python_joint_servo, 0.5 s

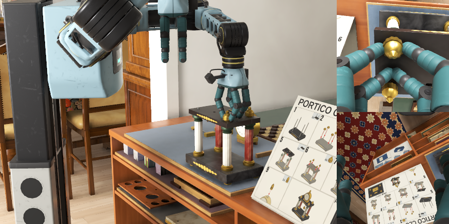R joints 129 72 -84 135 131 -110 -19, 269 -232 424, 0 0 -100, 0 100 0, 112, tips 19 -66 131, 19 66 131, -19 66 131, -19 -66 131. L joints 92 26 -97 103 -90 84 -160, 427 44 206, 0 1 -100, -55 84 0, 18, tips 20 17 130, 19 -17 130, -19 -6 130, -19 4 130. Torso joints 745. Base. Camera 276 -1463 603, -2 97 -25, 100 1 -2
right.servo_j([2.248, 1.261, -1.468, 2.360, 2.280, -1.917, -0.331])
right.gripper.move(0.112)
right.move_thumb(0.019, -0.066, 0.131)
right.move_index(0.019, 0.066, 0.131)
right.move_middle(-0.019, 0.066, 0.131)
right.move_ring(-0.019, -0.066, 0.131)
left.servo_j([1.614, 0.456, -1.694, 1.805, -1.563, 1.466, -2.785])
left.gripper.move(0.018)
left.move_thumb(0.020, 0.017, 0.130)
left.move_index(0.019, -0.017, 0.130)
left.move_middle(-0.019, -0.006, 0.130)
left.move_ring(-0.019, 0.004, 0.130)
torso.move(0.745)
base.move(0.000, 0.000, 0.000)

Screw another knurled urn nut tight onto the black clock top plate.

left.servo_j([1.614, 0.455, -1.694, 1.801, -1.561, 1.466, -2.801])
left.gripper.move(0.036)
left.move_thumb(0.019, 0.029, 0.131)
left.move_index(0.019, -0.028, 0.131)
left.move_middle(-0.019, -0.023, 0.131)
left.move_ring(-0.019, 0.023, 0.131)
